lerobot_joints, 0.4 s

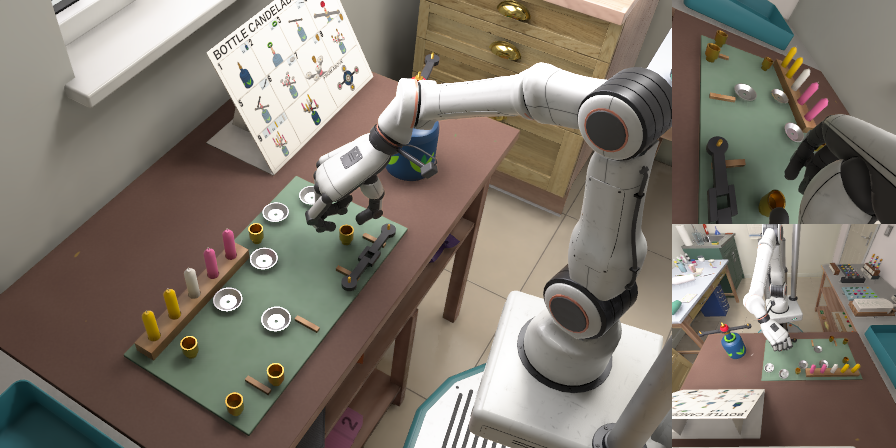R joints 25 2 123 32 57 -110, 521 -73 836, 0 0 -100, 77 64 0, 23, tips 23 36 154, 24 98 157, 9 62 105, -14 57 94, -31 56 84. Torso joints 356. Camera 188 834 1934, 24 -62 -75, -93 -37 1
{"j1.pos": 25.3, "j2.pos": 2.1, "j3.pos": 122.7, "j4.pos": 31.8, "j5.pos": 56.7, "j6.pos": -110.0, "grip.pos": 17, "thumb_x.pos": 23.4, "thumb_y.pos": 35.6, "thumb_z.pos": 154.2, "index_x.pos": 23.9, "index_y.pos": 97.7, "index_z.pos": 156.6, "middle_x.pos": 8.8, "middle_y.pos": 61.9, "middle_z.pos": 105.3, "ring_x.pos": -13.7, "ring_y.pos": 56.9, "ring_z.pos": 93.7, "little_x.pos": -30.6, "little_y.pos": 55.9, "little_z.pos": 84.2, "t1.pos": 356.2}

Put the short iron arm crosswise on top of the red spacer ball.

{"j1.pos": 25.6, "j2.pos": 4.3, "j3.pos": 124.7, "j4.pos": 35.6, "j5.pos": 53.6, "j6.pos": -113.6, "grip.pos": 17, "thumb_x.pos": 23.4, "thumb_y.pos": 36.0, "thumb_z.pos": 154.3, "index_x.pos": 23.9, "index_y.pos": 97.5, "index_z.pos": 156.7, "middle_x.pos": 8.8, "middle_y.pos": 61.9, "middle_z.pos": 105.4, "ring_x.pos": -13.7, "ring_y.pos": 56.7, "ring_z.pos": 93.2, "little_x.pos": -30.1, "little_y.pos": 55.8, "little_z.pos": 83.8, "t1.pos": 356.2}
